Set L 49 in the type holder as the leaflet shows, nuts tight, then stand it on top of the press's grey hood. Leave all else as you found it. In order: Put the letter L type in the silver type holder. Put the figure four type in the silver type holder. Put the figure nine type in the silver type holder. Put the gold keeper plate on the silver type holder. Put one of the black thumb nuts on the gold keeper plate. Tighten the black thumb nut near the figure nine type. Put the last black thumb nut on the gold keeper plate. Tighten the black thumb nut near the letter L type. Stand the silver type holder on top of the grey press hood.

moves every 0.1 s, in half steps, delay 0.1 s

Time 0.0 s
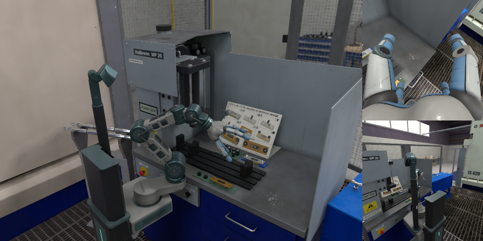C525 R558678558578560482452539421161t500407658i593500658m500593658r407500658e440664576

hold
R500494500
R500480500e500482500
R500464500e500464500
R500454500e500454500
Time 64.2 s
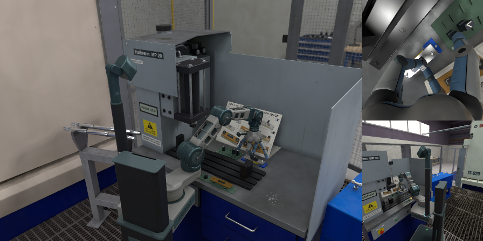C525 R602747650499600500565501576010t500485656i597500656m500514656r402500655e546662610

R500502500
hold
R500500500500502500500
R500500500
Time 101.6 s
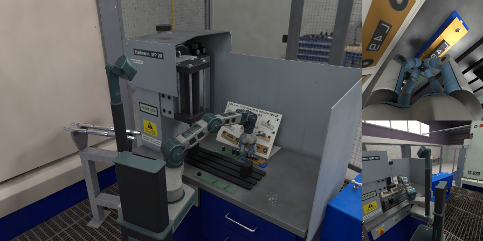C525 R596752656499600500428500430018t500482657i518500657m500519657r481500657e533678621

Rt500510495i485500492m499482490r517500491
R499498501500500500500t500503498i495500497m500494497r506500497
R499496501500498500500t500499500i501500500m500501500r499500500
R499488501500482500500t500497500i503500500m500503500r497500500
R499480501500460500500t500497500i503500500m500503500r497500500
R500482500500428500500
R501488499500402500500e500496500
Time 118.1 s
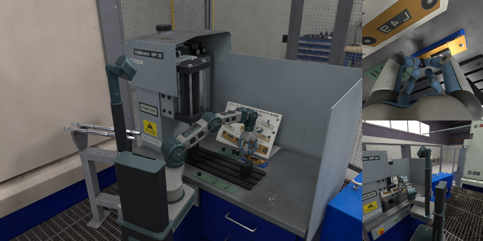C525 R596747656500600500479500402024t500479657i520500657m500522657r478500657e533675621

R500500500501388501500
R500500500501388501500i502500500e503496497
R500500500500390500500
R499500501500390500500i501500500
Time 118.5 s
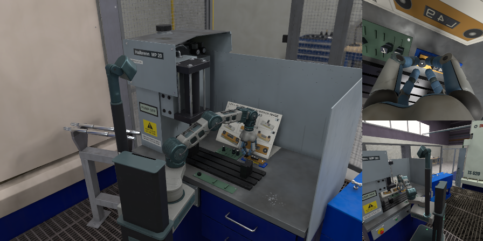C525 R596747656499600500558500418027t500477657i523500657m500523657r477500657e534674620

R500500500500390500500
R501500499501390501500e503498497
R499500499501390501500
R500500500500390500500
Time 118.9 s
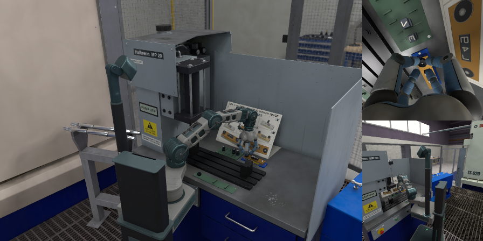C525 R596748656499600500599501487027t500477657i523500657m500523657r477500657e534672620

R500500500500390500500
R500500500500390500500
R500500500500388500500e500498500
R500498500500390500500
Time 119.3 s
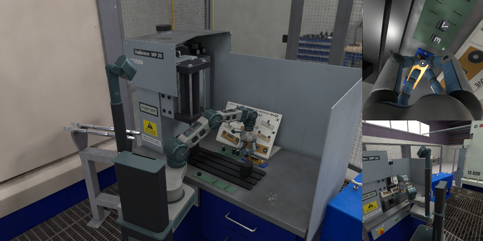C525 R596748656500600500577500564027t500477657i523500657m500523657r477500657e535671620

R500498500500390500500
R500500500500390500500
R500500500500390500500e504496501
R500500500500390500500
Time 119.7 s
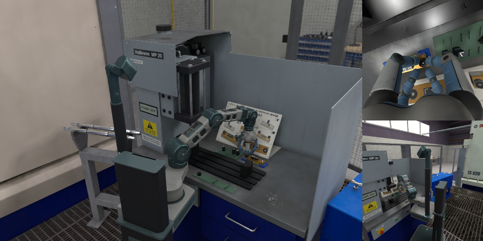C525 R596748656500600500505500600027t500477657i523500657m500523657r477500657e535669619

R500500500500388500500
R500500500500388500500
R500500500501390501500e503498497
R499502499501396501500
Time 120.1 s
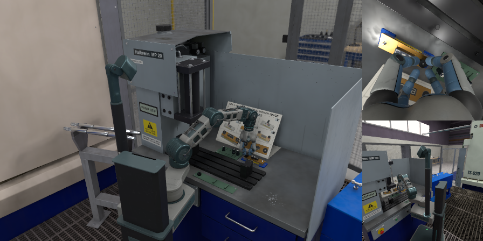C525 R596748656500600500430500571027t500477657i523500657m500523657r477500657e536668619

R499512499500418500500
R500520500500446500500
R500520500500474500500
R500512500500492500500
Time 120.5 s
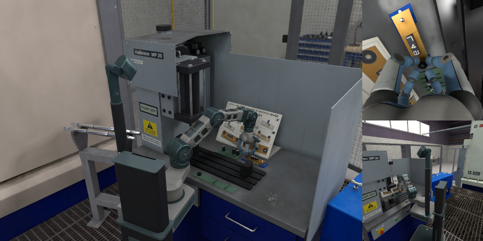C525 R596751656499600500403499526027t500477657i523500657m500523657r477500657e537668619

R500506500
R500502500
Rt500499500
hold
hold
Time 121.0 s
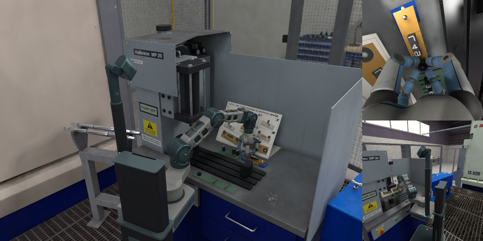C525 R596752656499600500403499524027t500477657i523500657m500523657r477500657e537669619

hold
R501500499
R501502499
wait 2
Rt500504500i496500500m500495500r504500500
R501502499500502500500
Rt500504500i496500500r504500500
R500502500500506500500t500504500i496500500m500501499r499500500
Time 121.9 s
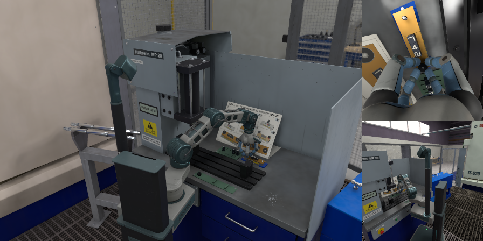C525 R596752656499600500403499525021t500481657i520500657m500521658r479500657e537669619

R500504500500522500500t500504500i495500500m500501499r499500500
R500506500500542500500t500508496i486500493m500483492r515500493
R499508501500568500500t500516490i474500484m500468482r530500483
R499508501499590501500t500520486i468500477m500462475r536500476
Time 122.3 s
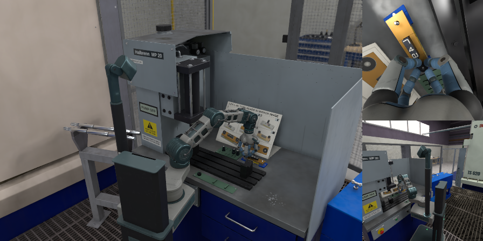C525 R596752655500600500415500553018t500484656i517500657m500520657r481500657e537669619

R499510501499602501500t500519488i469500479m500464477r533500478
R501512501500606500500t500520487i467500476m500463474r535500476e496516504
R501510501499606499500t500522486i465500474m500460472r537500474e493518507
R501510501497604500500i464501473m500460471r537501473
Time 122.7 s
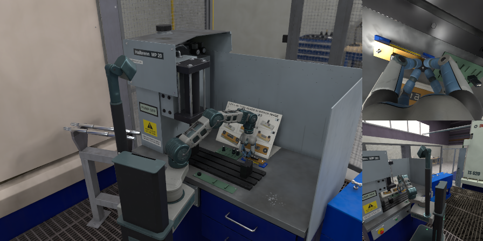C525 R596752655500600500475500597017t500484655i517500656m500520657r482500656e535671620

R501510501499604501500i464501473r537501473
R506512500500608500500t500523485i467501475r539501472
R513512498499610499500
R515514495499610501500i478500483r545500470
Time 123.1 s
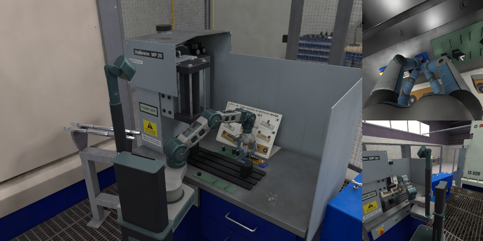C525 R594752656500600500547500588014t500486654i505500650m500519657r475500658e534671620

R514514494500610500500e506518500
R515514489500610500500e503518497
R514514488499608499500e501514499
R511514485499608499500e503510500
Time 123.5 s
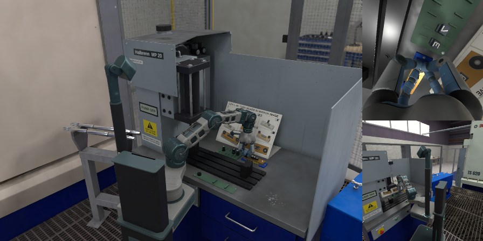C525 R595751658500600500596500529014t500486654i506500650m500519657r475500658e534674621

R508514486500608500500e503510497
R508514486499608501500e506510497
R506514484499608501500e503508497
R504514484497608500500e497508500
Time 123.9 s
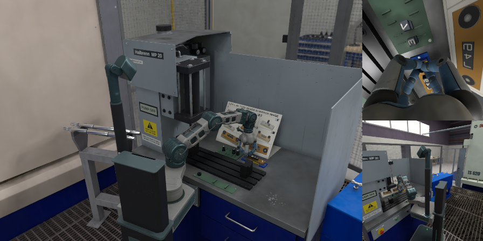C525 R596751657500600501589501454013t500487653i506500650m500519657r475500658e534675621

R502514483497608500500e499510501
R498516487497604503500e497514500
R495516487497586503500e499510501
R495518493497564503500t500519488i475500480m500467475
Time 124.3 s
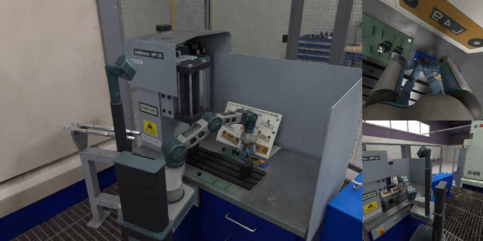C525 R597751656501600501538501408007t500487654i508500651m500512654r477500658e534676621

R494520495497536503500
R493520496
hold
hold
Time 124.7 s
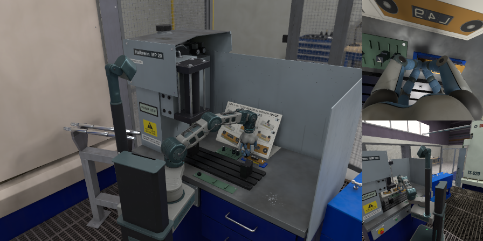C525 R597751656501600501525500403007t500487653i508500651m500512654r477500658e534676621

R493514496499506504500t500517489i478500483m500471479r540500473
R494506497499504504500t500507496i491500494m500486491r526500486
R494496497497488503500t500494502i509500503m500504501r507500496
R493488499497466503500t500490504i515500506m500511504r500500499
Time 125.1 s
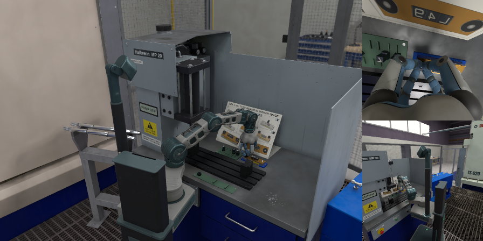C525 R596750656500600500529500404008t500486654i510500652m500512653r479500657e534676621

R496484499499436501500t500489504i514500505m500512504
R500486500501410501500t500494502m500508503r495500502
R501492499501398501500
R503500497500400500500i501500501e503502500
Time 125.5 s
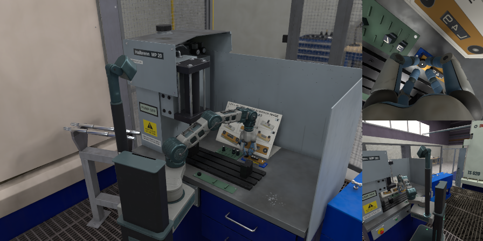C525 R596748655500600500578500438028t500476657i523500657m500523657r477500657e534673620

R500512500500422500500
R499522501500448500500
R500520500500474500500
R501514499500492500500
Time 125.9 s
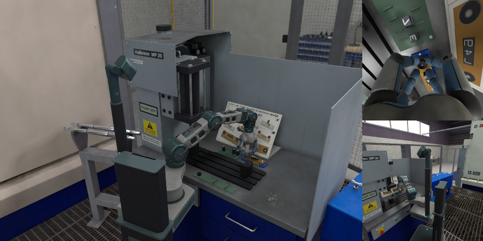C525 R596751655500600500597500476028t500476657i523500658m500523657r477500657e534674620

hold
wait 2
R499502501
Rt500505500i495500500m500496500r504500500
R496502502
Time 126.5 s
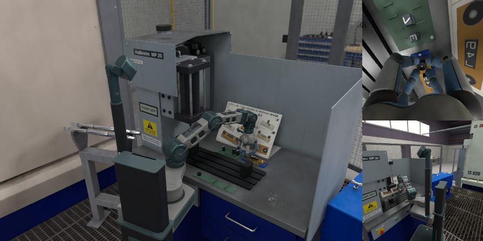C525 R596752656500600500597500476027t500477657i523500658m500522657r477500657e534674620

R494502500499502501500t500505500i499500499m500495500r505500500
R497502500t500498500i500500499m500495500r499500500
R499502501500522500500t500505498i488500495m500493497r507500497
R497504500500556500500t500516491i473500486m500478487r523500487
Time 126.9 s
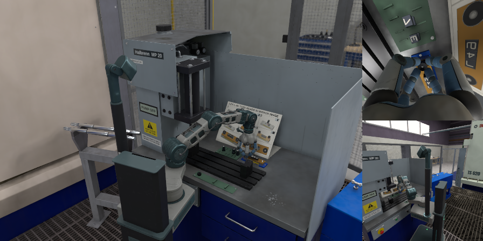C525 R596752656500600500595500469020t500479657i521500657m500519658r480500657e534674621

R497506500500582500500t500525485i462500475m500466475r536500476
R497508500500592500500t500526483i462500473m500462471r539500472
R497510500500596500500
R494512503500596503500i464500474m500464473e500512500
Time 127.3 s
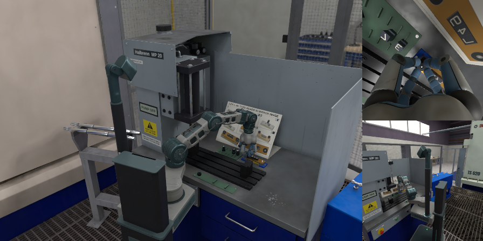C525 R596752655500600500559500419016t500481656i517500656m500516656r481500657e534675621

R496512502499576501500m500465475e497514503
R496512502500540500500
hold
hold
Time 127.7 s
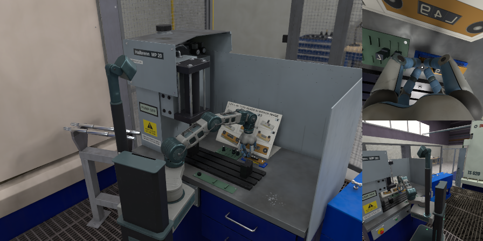C525 R596752656500600500530500405017t500482656i517500656m500517656r482500657e533676621

Rt500525485i463500472m499464473
R497510500t500513493i479500488m500480488r521500488
R497506500499508501500t500500499i500500501m500500501r501500500
R497504500t500498500i502500500m500502500r498500500
Rt500497500i503500500m500503500r497500500
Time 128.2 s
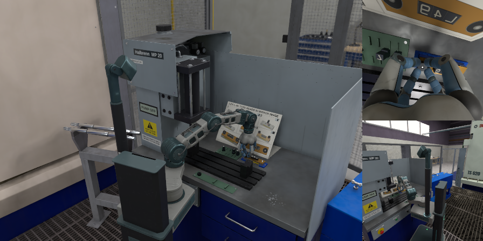C525 R596752656500600499529499404021t500480656i519500657m500520657r480500657e533676621

R497496500501502501500
R500482500
R494468495500488500500t500501500
R483462489500466500500t500500501i502500500m500501500r498500500
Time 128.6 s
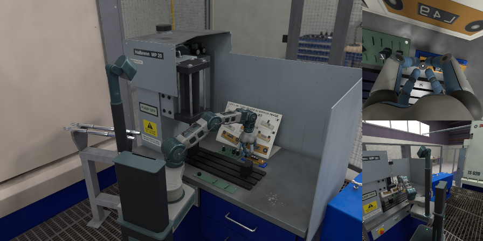C525 R595748655500600500532500405025t500478656i521500657m500522657r478500657e533674620

R465466485500440500500t500498501i503500500m500502500
R451476477500418500500m500503500r498500500
R441486470500408500500
R439492469499404501500t500498501r499500501e440466483
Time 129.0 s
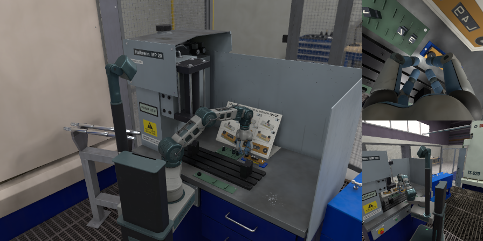C525 R585743651500600500577500436029t500476657i524500657m500524657r476500657e522664617

R438494470499402501500
R439496472499402501500i501500500
R438496470499404501500
R438496470499404501500
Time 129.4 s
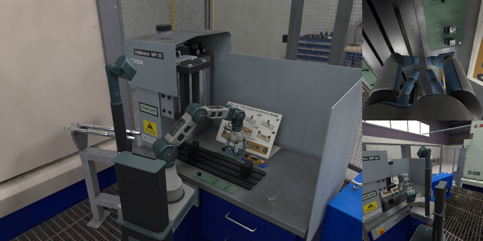C525 R572742644500600500600500503031t500475658i525500657m500525657r475500658e510657613

R439498472499402501500
R441498470499402501500
R439498469499404501500e444482478
R438498470500404500500e447484478
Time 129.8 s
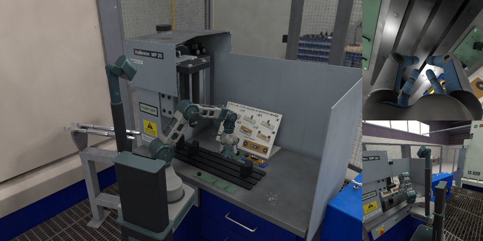C525 R559742637500600500572500569031t500475658i525500657m500525657r475500658e498651608

R438500470500404500500
R441500470499404501500
R439500469499402501500
R438502470499402501500
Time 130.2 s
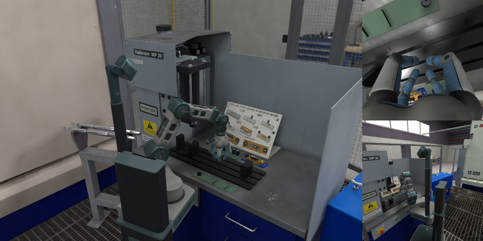C525 R546742631500600500508500600031t500475658i525500657m500525657r475500658e487646602

R439502472500404500500
R439504472500404500500
R438504470499402501500
R439506469497402500500
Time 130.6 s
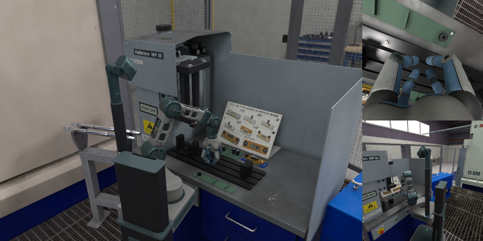C525 R532742624500600501440499580031t500475658i525500657m500525657r475500658e476642597

R441508470500404500500
R441512470500404500500e453496471
R446516473499410501500
R457520479499424501500
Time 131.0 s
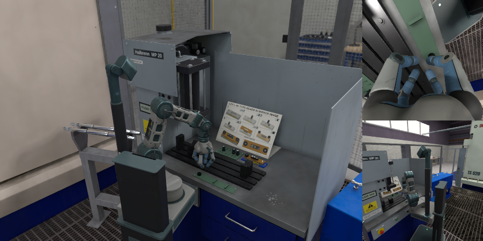C525 R520745618499600500402499522031t500475658i525500657m500525657r475500658e466640591

R474524487500446500500
R487526493500468500500
R494522497500484500500
R500516500
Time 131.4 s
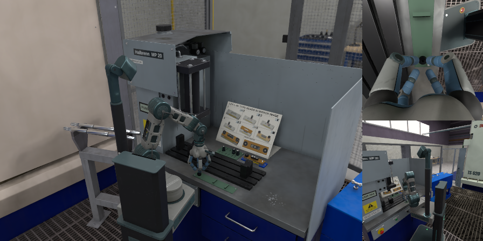C525 R516750616499600500400499494031t500475658i525500657m500525657r475500658e466640590

R500508500
hold
R500502500
hold
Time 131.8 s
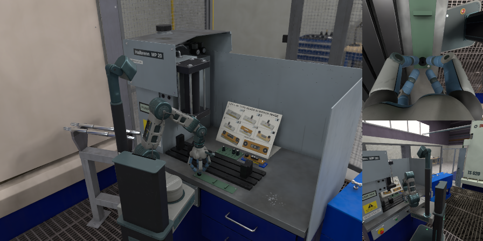C525 R516751616499600500400499493031t500475658i525500657m500525657r475500658e466641591

R500500500
R500502500t500498500i502500501m500503501r497500500
R500506500
R500514500t500498500
R500524500i501500500m500501500
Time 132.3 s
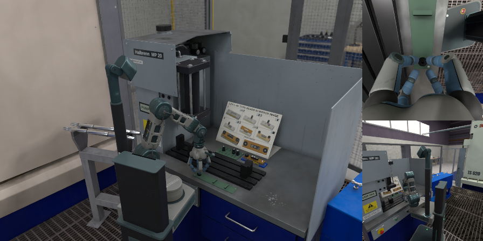C525 R516752616499600500400499493035t500473658i526500658m500527658r473500658e467641591

R499526499
R500522500
R500512500
hold
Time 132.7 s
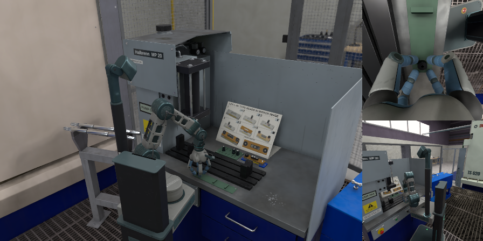C525 R516757616499600500400499493036t500472658i527500658m500527657r472500658e470642592

hold
Rt500512500i488500500m500489501r512500500
hold
Rt500502499i497500499m500498500r504500499
Rt500506497i490500495m500491495r510500495
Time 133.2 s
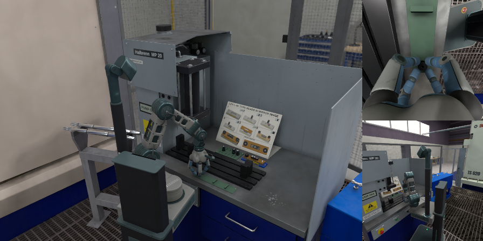C525 R516757616499600500400499493021t500481659i520500659m500521659r480500659e470642592

Rt500511494i482500490m500482490r518500490
R500502500t500515493i477500488m500477488r523500488
R500492500t500513493i478500488m500478488r522500488
R500474500
